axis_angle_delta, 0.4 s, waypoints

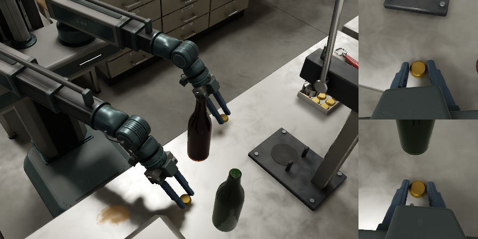R 779 72 35, 58 20 -79, 32 -95 -1, 32. L 639 354 36, 59 19 -79, 29 -96 -1, 33. Camera 1093 -203 857, -50 41 -76, 64 77 -1

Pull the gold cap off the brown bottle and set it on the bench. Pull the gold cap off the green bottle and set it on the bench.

right position: -0.1 -0.1 -1.9; rotation: 0.31 -0.95 0.00 0.9; gripper: 0.0
left position: 0.0 0.0 -2.0; rotation: 0.28 -0.96 0.00 0.9; gripper: 2.4
